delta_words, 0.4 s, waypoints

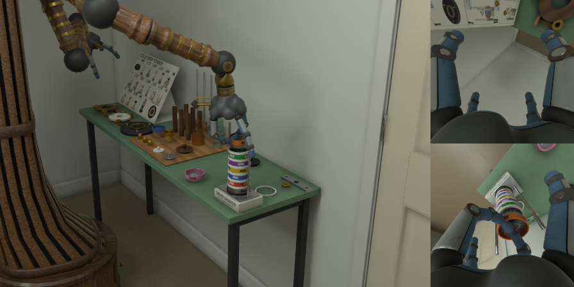R 55 716 1781, 10 99 7, 82 -12 56, 0, tips 0 -8 162, 116 0 177, 0 9 162, -116 0 177. L -618 705 2906, 19 82 54, 12 53 -84, 195, tips 0 110 179, 110 0 179, 0 -110 179, -110 0 179. Base. Camera 951, 0 37 93, 100 0 0

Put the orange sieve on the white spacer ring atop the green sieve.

R down 20 away 1 ccw 1t500506495i500500500m500490492r500500500 L right 0 B500500500
